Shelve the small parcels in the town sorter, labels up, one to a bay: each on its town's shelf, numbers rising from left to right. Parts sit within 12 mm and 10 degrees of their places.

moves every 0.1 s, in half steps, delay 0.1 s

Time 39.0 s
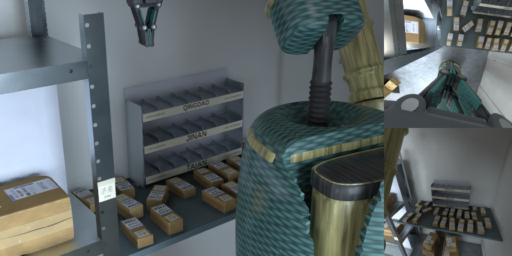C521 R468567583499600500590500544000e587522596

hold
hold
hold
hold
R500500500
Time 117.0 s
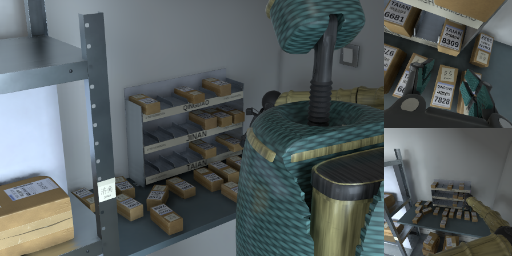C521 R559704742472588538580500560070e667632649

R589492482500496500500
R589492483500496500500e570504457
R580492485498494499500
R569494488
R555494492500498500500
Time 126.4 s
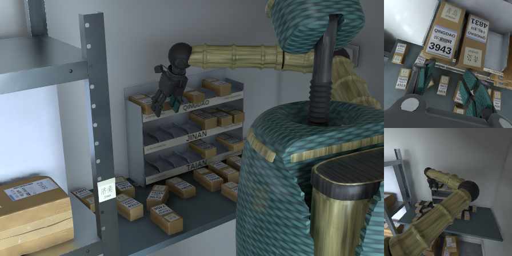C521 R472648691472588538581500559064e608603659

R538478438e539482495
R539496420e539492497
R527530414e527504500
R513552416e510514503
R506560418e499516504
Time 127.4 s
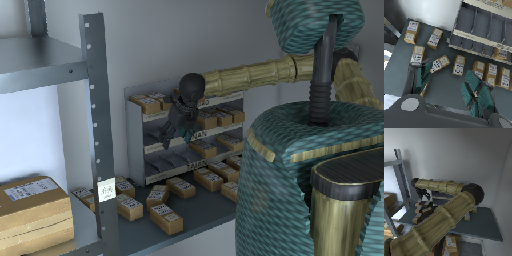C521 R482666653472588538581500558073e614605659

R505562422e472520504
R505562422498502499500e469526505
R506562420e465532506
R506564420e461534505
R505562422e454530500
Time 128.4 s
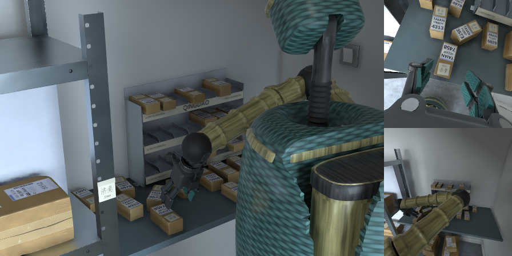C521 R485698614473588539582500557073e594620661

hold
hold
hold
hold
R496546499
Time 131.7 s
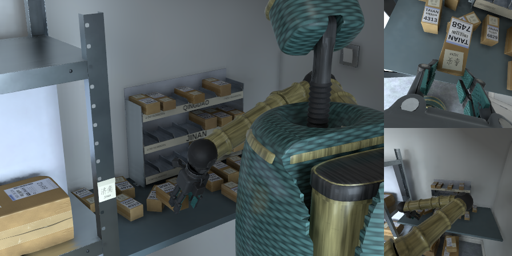C521 R491703620474588539583500556053e600624661

R558500585e604494496
R558500583502498501500e605498493
R558498585e600498489
R558500585e590496486
R556504582e584500484
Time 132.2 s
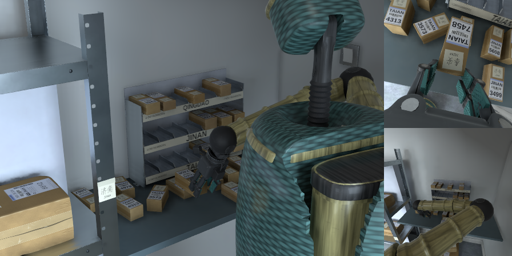C521 R507703644473588539582500557053e629621660

R556500584500500500500e586500480
R558500585e578502478
R558500585e576502477
R556498582502498501500e566500476
R556502582e560502477
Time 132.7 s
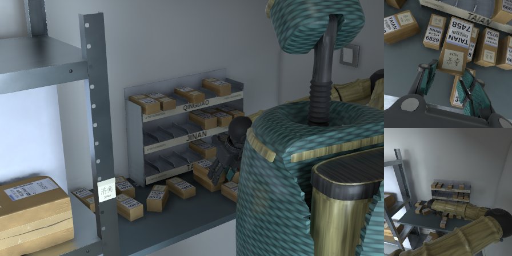C521 R522703668473588538582501557053e652622655

R558500585e560502477
R558500585e551504478
R558500585e546504479
R556502582501498498500e539504481
R556500582e533504483
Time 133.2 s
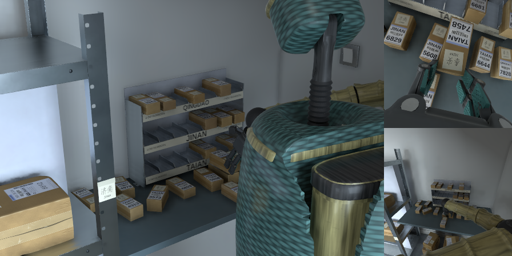C521 R538704691472588538581500558053e667622649

R552500577e528504485
R548498569e525504487
R537498555502500501500
R529498542
R518498529
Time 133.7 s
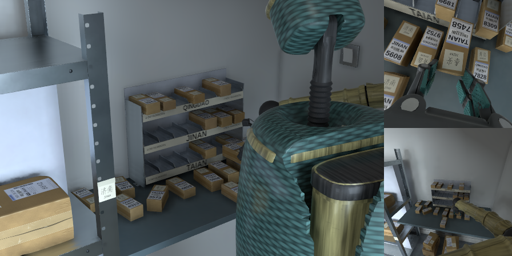C521 R551704710472588538581500559053e674623645

R509498513
hold
hold
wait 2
R499498497
R497498497
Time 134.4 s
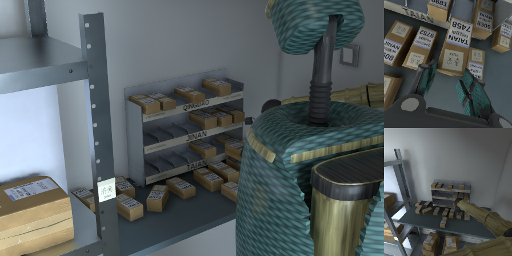C521 R553704713473588538581500559053e675623645

hold
hold
hold
R475504534
R448512566e437510535
R438514579500498500500
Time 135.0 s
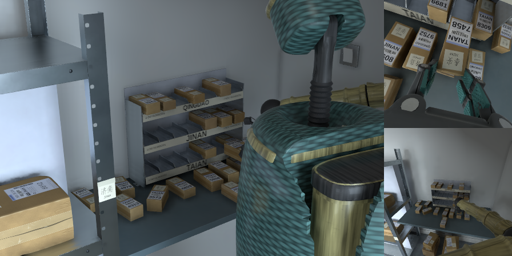C521 R551704716472588538581500559053e672623646

R441512576
R453506563
R464506548e450508518
R475506532e469514511
R486506519e481508507
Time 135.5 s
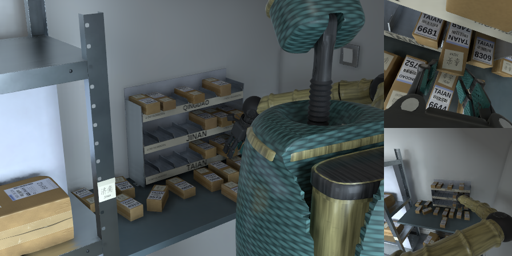C521 R537707734472588537580500560053e653625655

R494502506e491498503
Re497502501
hold
hold
hold
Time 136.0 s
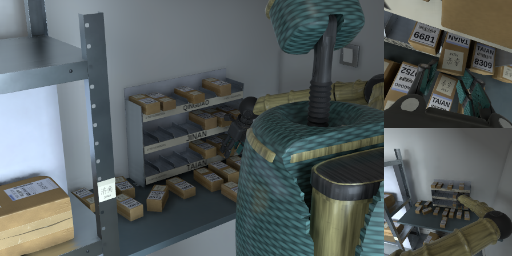C521 R535708737472588538580500560053e651626656

hold
R498500499500500500510
R498500499500500500509
hold
hold
R511498485
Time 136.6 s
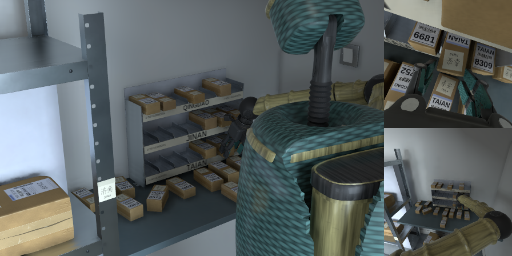C521 R535709737472588538580500560062e650626656

R529496461
R516494448
R473496452e500498500
R444504478e460504515
R443510514e449506518
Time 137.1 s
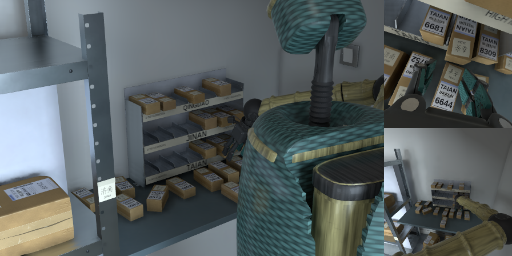C521 R538708729471588538580500560062e655625654

R461506532e451508516
R477502528e465502510
R486500519e479502506
R492498506e493502502
Re498502501
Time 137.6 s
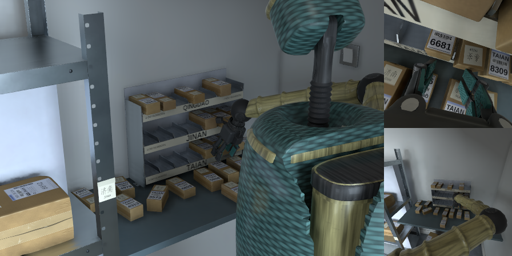C521 R526710733472588538580500560062e645626657

hold
hold
R520484475500500500512
R542470452
R566468455e580488472
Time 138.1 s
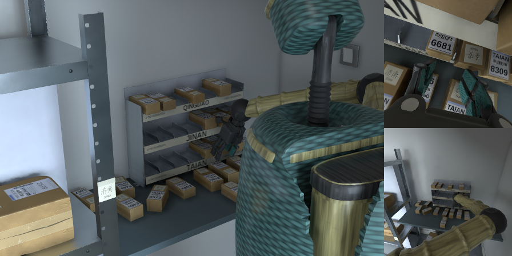C521 R528709731472588538580500560063e647625657

R582478471e585498468
R590488486498498499500e582496465
R592492495e578500463
R592492499e574502462
R589492502e568502462
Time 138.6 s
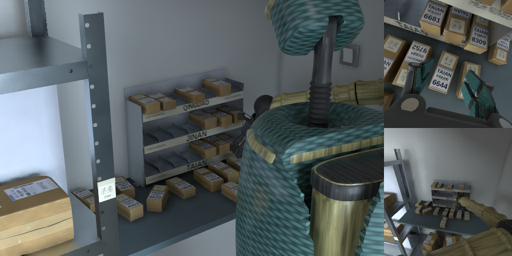C521 R549703724471588538580500560074e669623648

R577496501498498499500e559508466
R564496503
R551498503501498498500
R539496502
R521496498
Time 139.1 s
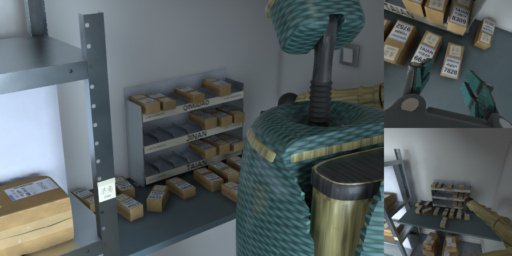C521 R570702725471588537579500561074e684624639

hold
hold
hold
R497542501
R497580501
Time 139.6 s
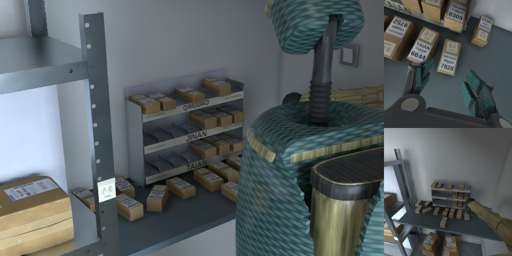C521 R573701725471588537579500561074e686624638

R497584501e489528509
R498564499e491530508
R499540497e494520505
R499522497e497502501
R499512497e500502500
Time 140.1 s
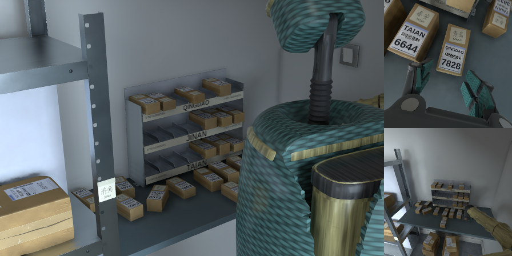C521 R572719726471588537579500561074e683630640

hold
R500498500
hold
R498498499500500500460
R500498500500500500460
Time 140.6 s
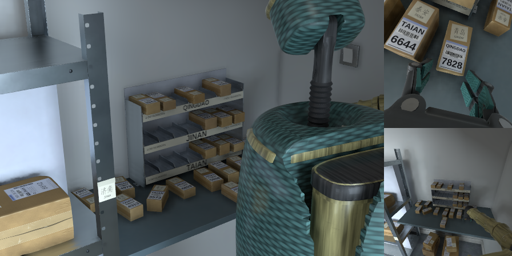C521 R572721726471588537579500561074e682630641

R500498500500500500460
R499500497500500500460
R499492497500500500490
R498460499500500500490
R498422499500500500490
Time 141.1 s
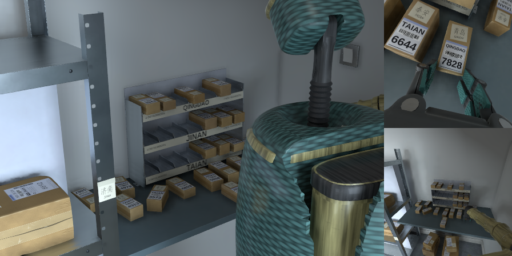C521 R572721725471588537579500561057e683630640

R498400499e519472485
R497396497e517474486
R488400492e506472494
R473402485e496468501
R459408477500502500500e488466505
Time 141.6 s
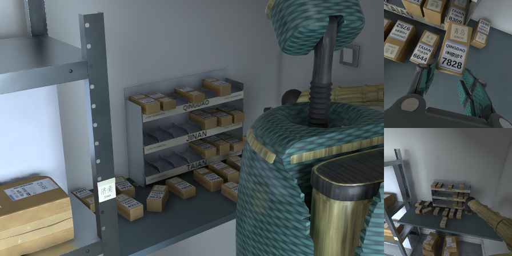C521 R572699725471588537579500561057e686623638

R449414470e483468507
R445416466e478468510
R445418466e473468513
R444418466500502500500e471468514
R442420463
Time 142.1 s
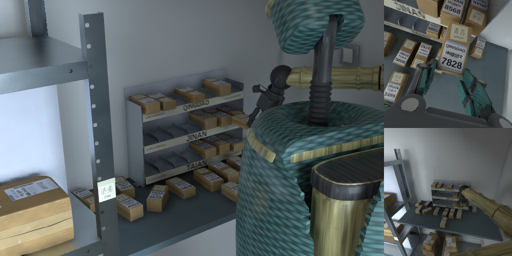C521 R558672717471588537580500561057e681614640

R442420465
R445420466
R451428470
R458440474e470474510
R467454479500502500500e474484509
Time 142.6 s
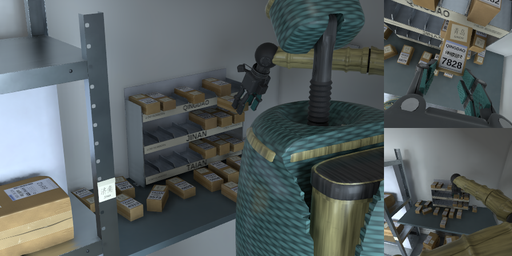C521 R543651707472588538580500560057e672603643

R476464484
R486478491
hold
hold
hold
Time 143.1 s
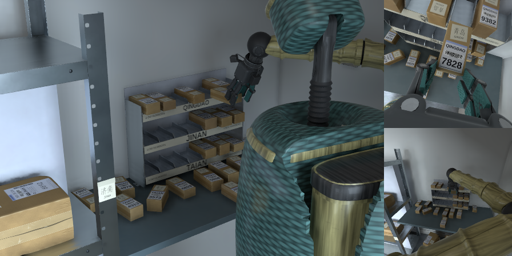C521 R538642704472588538581500559057e668599644

hold
R475506532
R450512566
R438516579e425502533
R441512576e425508531
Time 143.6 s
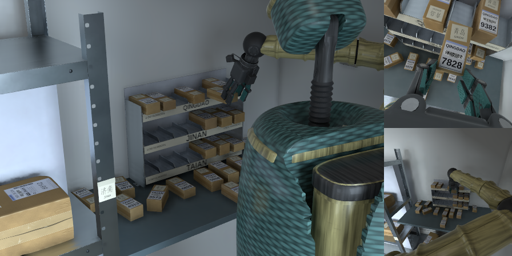C521 R533644711472589537581500559057e661598647

R458506556e443506522
R472502537e462504513
R480504523
R486506517
hold
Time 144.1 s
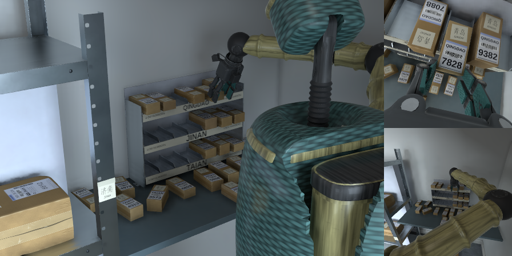C521 R522647726472588537581500559057e647600653

R499500502
hold
hold
R499500497500500500510
R499500497500500500509
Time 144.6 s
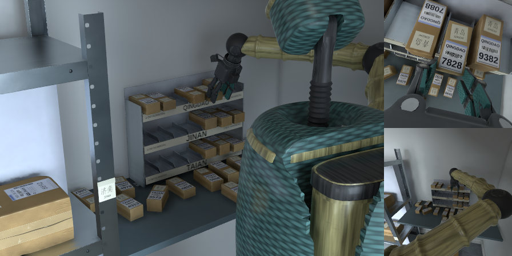C521 R521647727472588538581500559057e646600653

hold
hold
R503500497
R518498474
R536496457
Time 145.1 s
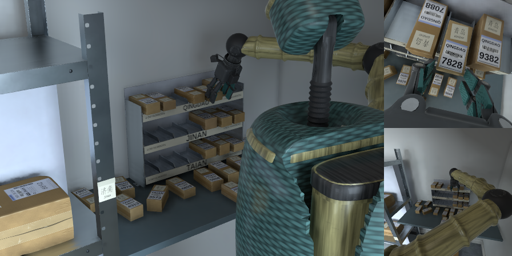C521 R522647726472588538581500559066e646600653

R550494486e548508486
R551498530e531516493
R519508554e496512505
R485510554e466508515
R473504540
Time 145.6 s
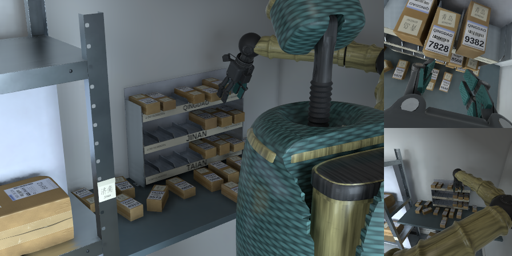C521 R532647728472588538581500559066e654602651

R478498523
R491498510
R499500504
hold
hold
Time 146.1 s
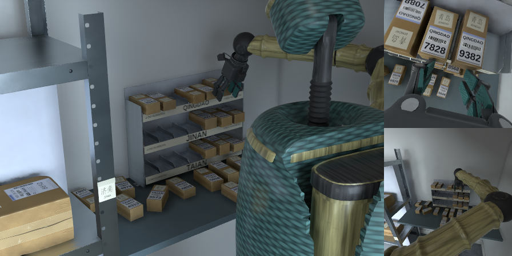C521 R528648734472588538581500559066e648602653

hold
hold
R518486470500500500507
R538478438e560490477
R541496421e566504476
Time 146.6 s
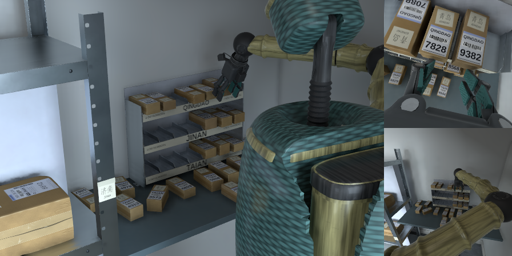C521 R529647732472588538581500559071e650601652

R530526415e559510478
R519554418e550514482
R514562421e542520486
R514562421e533522489
R513564423e530526490
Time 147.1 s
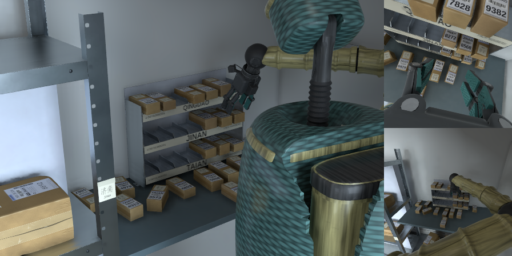C521 R537655710472588539581500559073e666604646

R511566424498500499500
R511564424
R511564424
R511564424e521528494
R511564424
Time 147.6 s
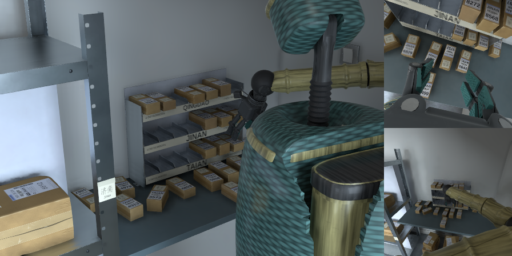C521 R541673689472588538581500559073e674610643

R511566424500502500500
R511564424
R510560426e509528499
R510554434498500499500
R509548444
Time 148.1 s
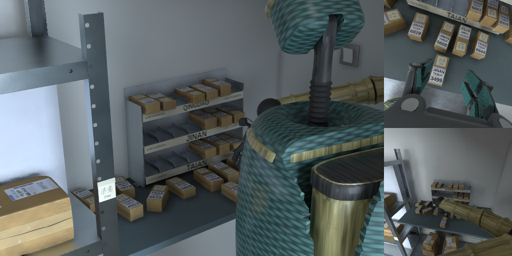C521 R544691669473588539581500558073e677617643

R505538456
R504530466
R502516480
hold
hold
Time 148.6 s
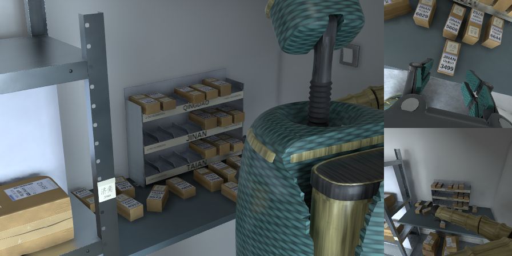C521 R546701658473588539582500558073e678621643

hold
R497542501
R497584501e486542512
R497586501500502500500
R500566500
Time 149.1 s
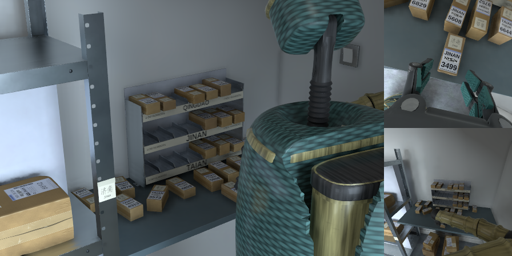C521 R546712658473588538582500558073e676625644

R499542497
R499524497
R500512500
hold
hold
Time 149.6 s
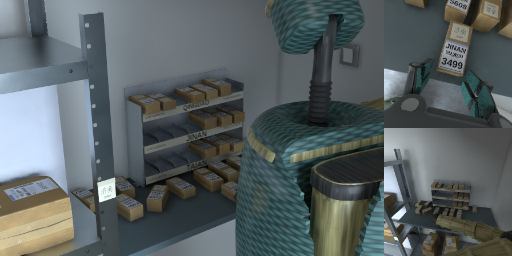C521 R545721658473588539582500557073e673630646

hold
R499498497500500500460
R501500498500500500460
R500500500500500500460
R500500500500500500460
R498494499500500500490
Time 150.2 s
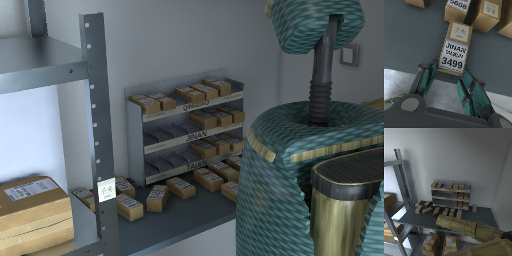C521 R546721658473588539582500557053e674630646

R498462499500500500490
R500424500500500500490e518470489
R498402499
R490400499
R465414504
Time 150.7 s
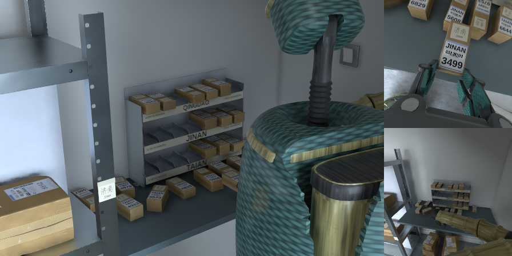C521 R546707658473588538582501557053e676624644

R435430507500498500500e442460526
R414446509e417470537
R405458508e408474539
R405464508502498501500e403476535
R406464507e405474529
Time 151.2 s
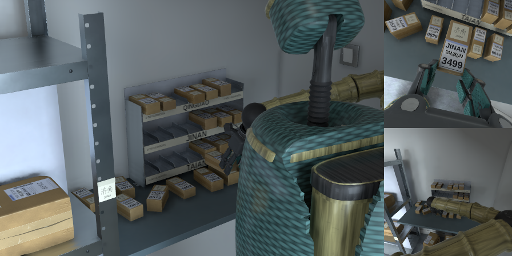C521 R531690660473589538582500558053e660613651

R406466507e404478525
R405466509e410476520
R405466509e411478517
R408466507e412482513
R417470506502498501500e422486509
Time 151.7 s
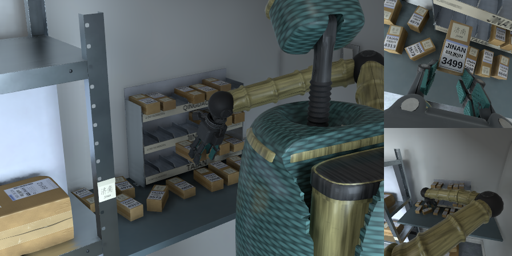C521 R505681662473589538581500558053e634607657

R431474506
R446478504
R457482504
R477492501
hold
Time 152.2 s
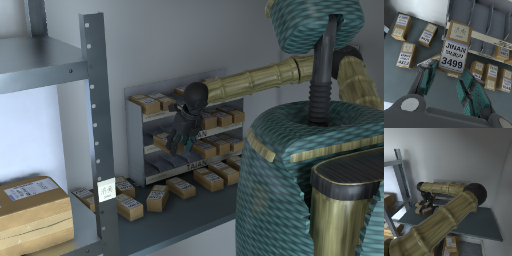C521 R484673664473588538581500559053e617603658

hold
hold
hold
hold
R472506535e480514504
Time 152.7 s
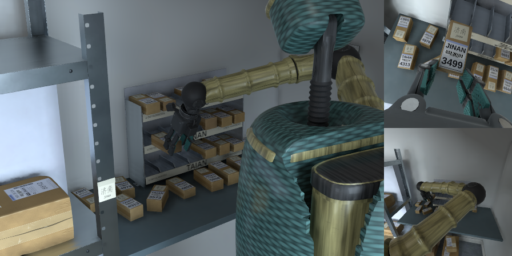C521 R483673664472588538581500559053e616603658

R447514571e458522506
R435518587e448520505
R437512583e449518503
R451504564e458516502
R465502546e468512501
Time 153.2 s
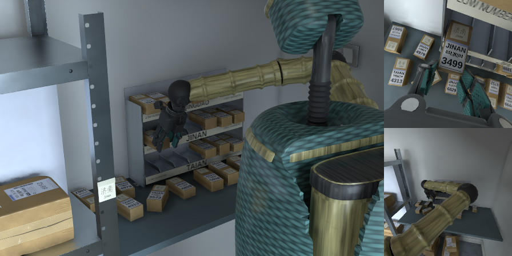C521 R471677681473589537581500559053e605607660

R475504534
R479504527
R486504519
R493504508
R497502501
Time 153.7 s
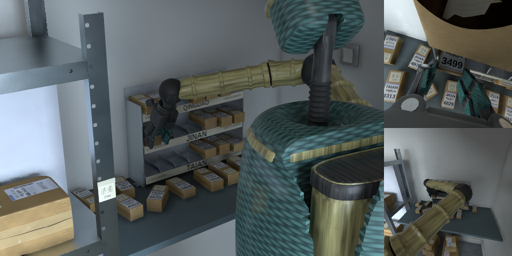C521 R464678690472588538581500559053e598609659

hold
R497502501500500500500
hold
R500502500500500500510
R500502500500500500509
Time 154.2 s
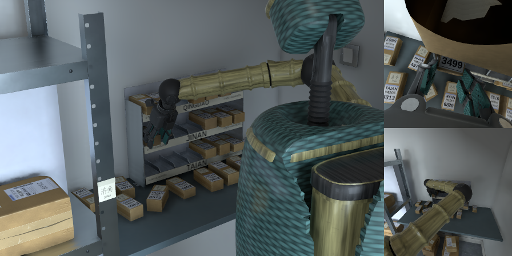C521 R463678691472588538581500559053e598610659

hold
hold
R502498494
R519498472e518500501
R530496451e531494501
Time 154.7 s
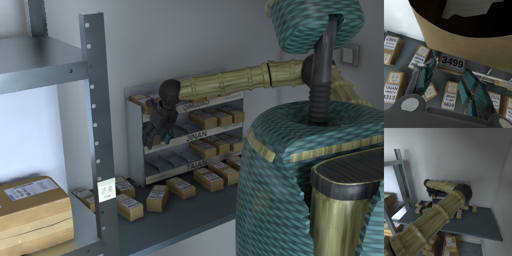C521 R464678690472588538581500559062e598610659

R499496449e494492498
R455498461e458494495
R445508487e445504496
R460510513e463508497
R481504519e482508499
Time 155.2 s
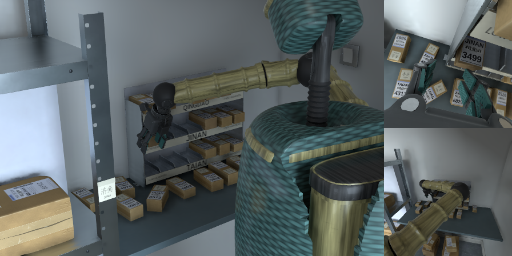C521 R458679681472588538581500559062e594609659

R491498514
R494498506
hold
hold
hold
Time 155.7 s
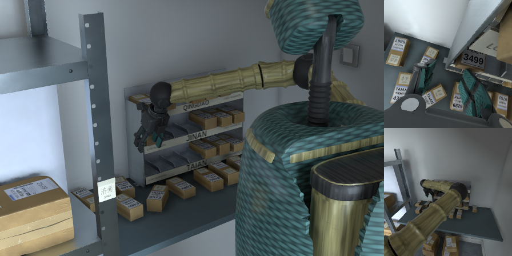C521 R456679684472588538581500559062e591610659

R500500500
hold
R510492482500500500511
R530480451500498500500e529482501
R530486423e529484501
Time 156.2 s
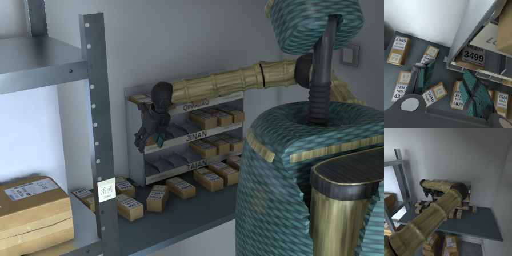C521 R458678681472588538581500559072e592609659

R510512407500496500500e504494499
R490540405499494497500e477510499
R476554407499494497500e463518499
R475556411500494500500e455518497
R475556411500494500500e453524496
